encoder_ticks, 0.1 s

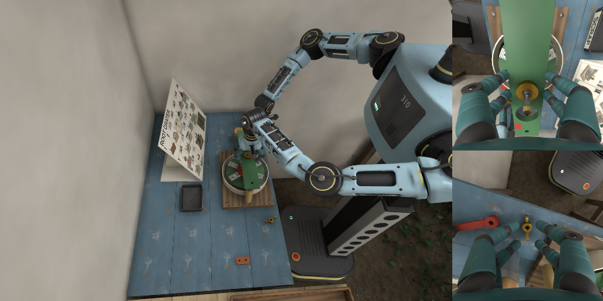R joints 64 51 -109 87 72 -52 -70, 426 -284 28, 0 0 -100, -43 90 0, 24, tips 18 -20 131, 19 20 131, -19 20 131, -19 -20 131. L joints 57 -5 -70 57 50 -89 -117, 491 -62 155, 0 -1 -100, 99 11 0, 51, tips 18 33 130, 19 -34 131, -19 -34 131, -19 33 131. Torso joints 874. Base. Camera 568 529 959, 1 -61 -79, -100 -5 2
2779,2626,811,3042,2863,1462,1256,24,18,-20,131,19,20,131,-19,20,131,-19,-20,131,2697,1987,1252,2700,2622,1039,722,51,18,33,130,19,-34,131,-19,-34,131,-19,33,131,874,0,0,2048

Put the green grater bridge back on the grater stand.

2779,2626,810,3043,2863,1462,1256,24,18,-20,132,19,20,132,-19,20,131,-19,-21,132,2693,1984,1249,2692,2619,1046,720,36,18,1,119,19,14,108,-19,14,108,-19,-15,108,875,0,0,2048
